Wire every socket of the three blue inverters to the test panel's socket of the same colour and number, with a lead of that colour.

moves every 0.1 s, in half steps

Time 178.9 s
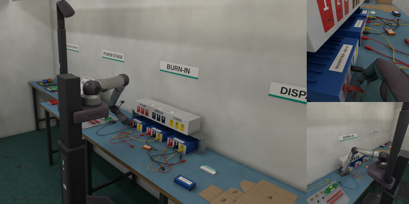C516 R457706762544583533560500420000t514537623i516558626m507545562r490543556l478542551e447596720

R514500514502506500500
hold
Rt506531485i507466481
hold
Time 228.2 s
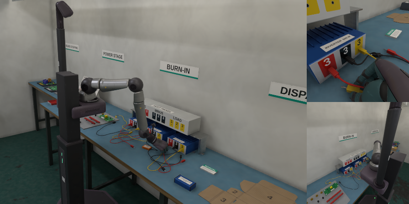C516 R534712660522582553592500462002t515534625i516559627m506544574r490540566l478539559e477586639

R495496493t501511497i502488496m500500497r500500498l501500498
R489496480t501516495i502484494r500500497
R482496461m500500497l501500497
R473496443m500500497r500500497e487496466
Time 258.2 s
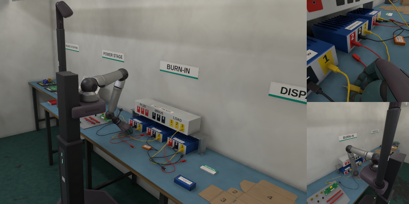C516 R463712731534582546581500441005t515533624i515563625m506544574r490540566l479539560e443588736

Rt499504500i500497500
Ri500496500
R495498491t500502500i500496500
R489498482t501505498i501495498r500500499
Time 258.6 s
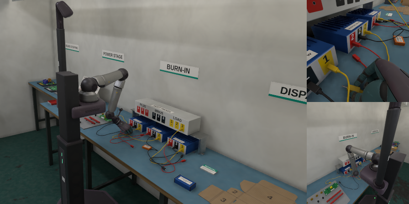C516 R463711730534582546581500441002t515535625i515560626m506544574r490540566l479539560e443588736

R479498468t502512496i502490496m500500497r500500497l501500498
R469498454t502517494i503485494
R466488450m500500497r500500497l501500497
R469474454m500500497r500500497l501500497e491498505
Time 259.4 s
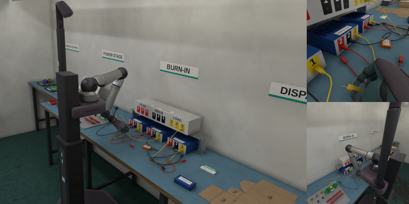C516 R456704720534582546581500441000t515537624i517560625m507544567r491540559l479539554e441586737

Rm500500497r500501497l500501498
R500496498
Rm500500497l500501498
Rm500501498r499501499l500501499
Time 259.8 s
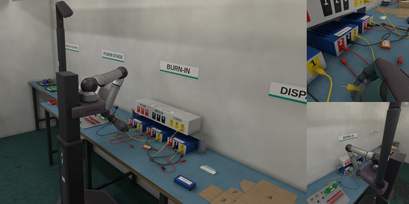C516 R456703720534582546581500441000t515537624i517560625m507544564r491541557l479540552e441585737

R500496498
R502476500500502500500
R503450505r500502499l500501499
R509416510500504500500
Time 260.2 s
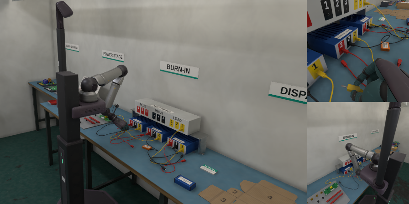C516 R456699721534582546580500441000t515537624i517560625m507545563r490542556l478541551e441581736

R510394514500504502500
R514374516500506502500
R514366516
R514360516498506500500
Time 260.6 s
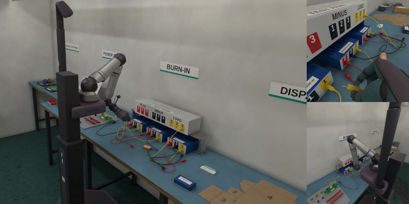C516 R458679724535582545579500438000t515537624i517560625m507545563r490543556l478542551e438557728

R514360516
R514360516498506500500
R514360516500506502500
R516358517500506502500t503515495
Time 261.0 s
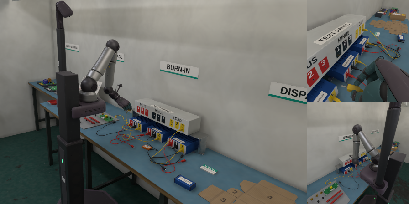C516 R461655727536583542576499436000t515537624i517560625m507545563r490543556l478542551e428531710

R516358517500506502500
R523360510500506502500
R535366500500506502500
R554390476498508502500
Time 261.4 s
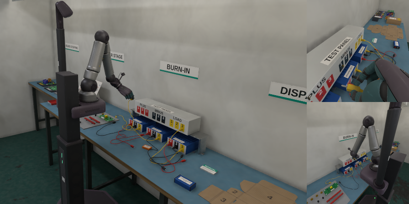C516 R465633728537584541574500433000t515537624i517560625m507545563r490543556l478542551e413515687

R575420451498508502500
R589468427498508502500
R595508414498508500500
R594542408498508500500
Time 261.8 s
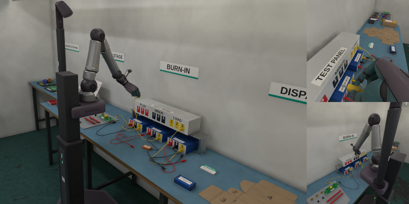C516 R479628717538584538571500429000t515537624i517560625m507545563r490543556l478542551e408512677

R590560407
R586568407500506500500
R582570406500506500500
R582570408500506502500
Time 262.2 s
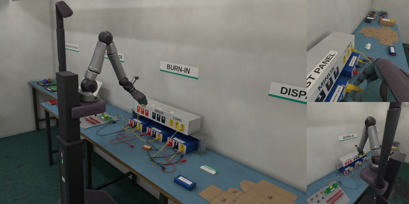C516 R494638702539585536568500427000t516537624i517560625m507545563r490543556l478542551e420516681

R582570408500506502500
R582570408
R582570406498506500500
R582570408498506500500
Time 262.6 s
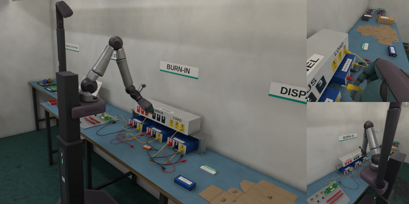C516 R508650687539585535566500425000t516537624i517560625m507545563r490543556l478542551e438524681

R582568408498506500500
R584568408500506500500
R584568408500506500500
R585568411500506500500e580570442
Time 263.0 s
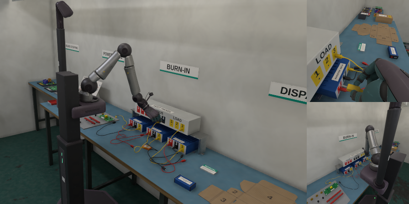C516 R522662672540586533564500423000t516537624i517560625m507545563r490543556l478542551e454534675

R586566421498506500500
R591552454
R590538492
R583520528500502500500t503515494
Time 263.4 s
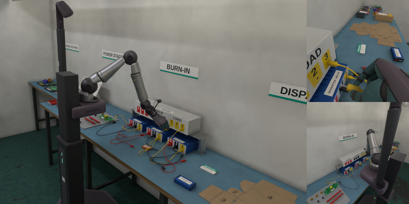C516 R537671665540586532562500422000t516537624i517560625m507545563r490543556l478542551e464545670

R568508543
R549500545
R535496536
R519496521
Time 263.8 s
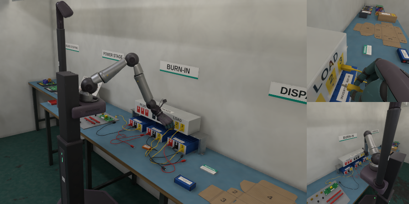C516 R546672672540586532562500421000t516537624i517560625m507545563r490543556l478542551e467550678

hold
R502498502
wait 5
R496498499
hold
hold
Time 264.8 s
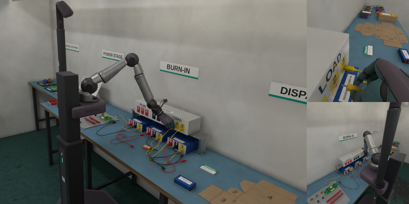C516 R547671673540586531562500421000t516537624i517560625m507545563r490543556l478542551e467551680

hold
R500498502500496500500
R501500504498492502500
R503500507498488502500
R503500507
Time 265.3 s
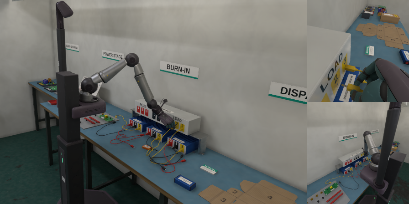C516 R547672673539586532564500423000t516537624i517560625m507545563r490543556l478542551e467551679

R501498504500492500500
R500498502
hold
hold
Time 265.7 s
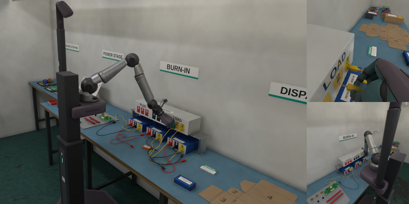C516 R548672674537587533567500426000t516537624i517560625m507545563r490543556l478542551e467551677

hold
R500498502
R502498502500502500500
R503498505
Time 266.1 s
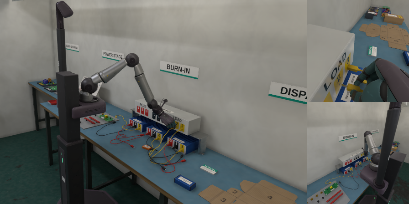C516 R548672674537587533567500425000t516537624i517560625m507545563r490543556l478542551e467551677

R505500505
R505500507
R507500509
R507498509
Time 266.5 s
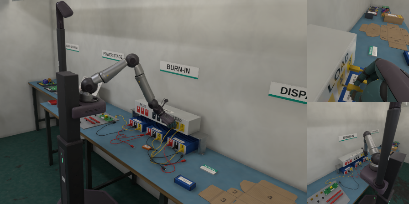C516 R549672676537587533566500425000t516537624i517560625m507545563r490543556l478542551e467551679

R507498507
R507498507
hold
hold
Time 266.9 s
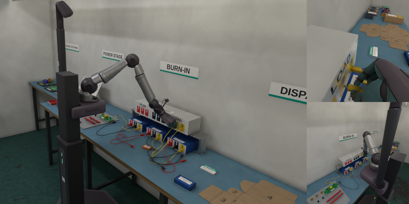C516 R550672676538587533566500425000t515537623i516560625m507545563r490543556l478542551e467552681

hold
R501498506t504518493i503481493
R503498507t505528487i505472486r500500501l500500501
R503500509500502500500t505530485i505469484
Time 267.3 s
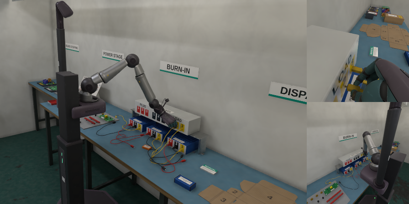C516 R551672676538587533566500425000t515538623i516559625m507545563r490543556l478542551e467552682

R503500509t505531485
R502498511502504498500r500500499
R506498511502506498500l501500499
R506498513
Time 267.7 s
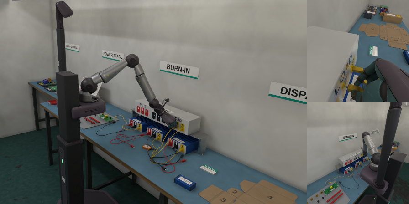C516 R551672677539586532564500423000t514538623i516559625m507545563r490543556l478542551e467553684

R508498515500506500500
R507498517500506500500
R509498520500506500500
hold
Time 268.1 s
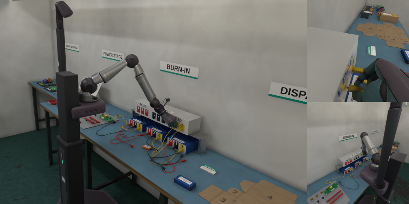C516 R552671678540587531561500421000t513539623i516560625m507545563r490543556l478542551e466554689

hold
hold
Rt509530485
hold
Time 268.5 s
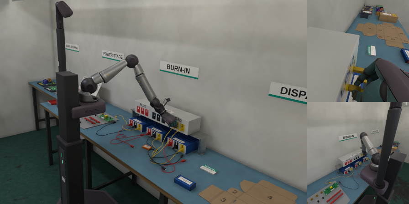C516 R552671678540587530560500420000t513538623i516560625m507545563r490543556l478542551e466554691

hold
R501500508t505516494i503483494
R497500506t499500500i500499500
R496500501t500498500i500502500
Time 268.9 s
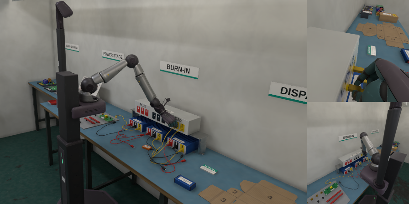C516 R552671679540586530560500420001t512538623i515562626m507545563r490543556l478542551e466554691

R494500499t500496500i500503500
R492500497t501489500i500506499m500500502r500499502l500499501
R491496494t502489501i500507500m500500504r500497503l500498505
R484480487i500507500m500499504r500498506l500499504
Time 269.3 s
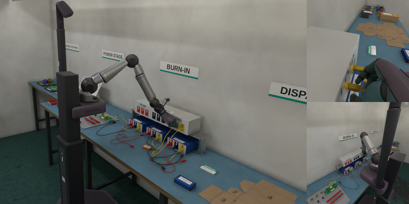C516 R551671679540586531561500421014t514528624i515569625m507545566r490541558l478540553e466554690

R473464477i500500501m500500506r500499504l501498504
R447458467500502500500i500498500m499500506l501499504
R420466469500504498500m499500506r500500502l501499504
R397482495500508498500m500499504l500500503
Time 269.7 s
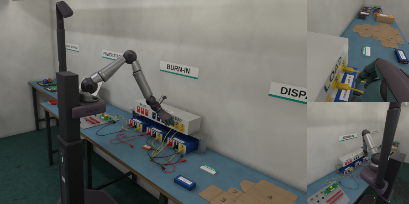C516 R542666674541586530560500420016t515526624i516568625m506544573r490540562l479539558e462546685

R385496532502510498500m500500502r500500502
R381504562502512498500m500500501r500500502
R380508578503514496500
R384508580503514496500r500500502
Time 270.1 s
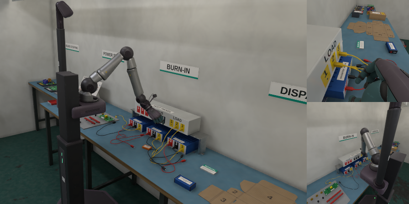C516 R523666683544585528554500416015t515526624i516568625m506544574r490540564l479539559e456541689

R383510582503514496500
R386508581503514496500
R385508583501514496500
R385508583501514496500
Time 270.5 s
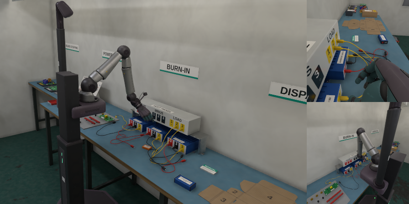C516 R505667697549584526547500412015t515526624i516568625m506544574r490540566l479539559e449540701

R385510583502514498500
R387516583502514498500
R392526580502514498500
R405552574500514498500
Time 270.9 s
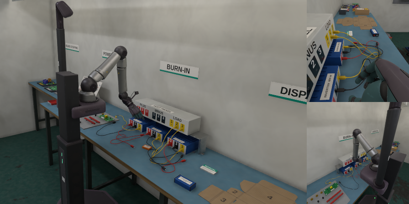C516 R486670711552583522539500408015t515526624i516568625m506544574r490540566l479539559e442542712

R425578565500512498500
R456604548
R483614530502504498500
R502612514
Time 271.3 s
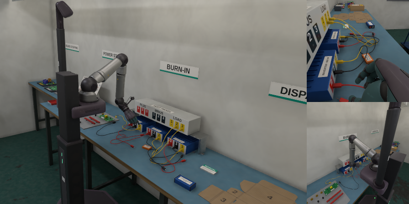C516 R479687719554582520535500406015t515526624i516568625m506544574r490540566l479539559e443557725

R509600506
R510582502
R508562501
R506538499
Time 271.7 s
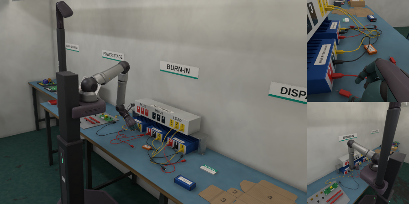C516 R481700720554582520535500406015t515526624i516568625m506544574r490540566l479539559e446572730

hold
hold
R500500498
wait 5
R501500496
hold
hold
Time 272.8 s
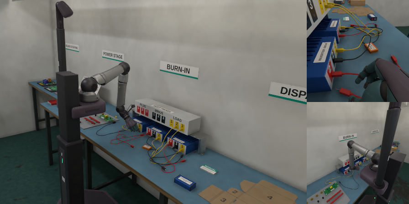C516 R481702720554582521535500406015t515526624i516568625m506544574r490540566l479539559e447574731

R518510503t501504499i500497499
R531522507t501514496i501486496m500500498r500500498l500500499
R539538508t500506499i500495499m500500499r499500500l501500500
R533546507498500502500t501515496i502486496m500500498r500500498l500500498
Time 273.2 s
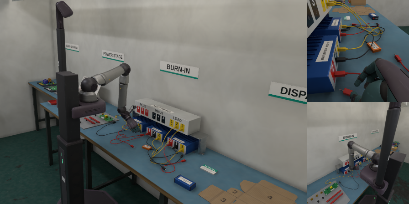C516 R485705721554582520535500406002t515535622i516559623m506544573r490540565l479539559e448577730

R522544504t500499501i500501501m500500501r500500501l500500501
R510536502t500492502i499507502m500500502
R502522498m500500502r500500502
Rt499491503
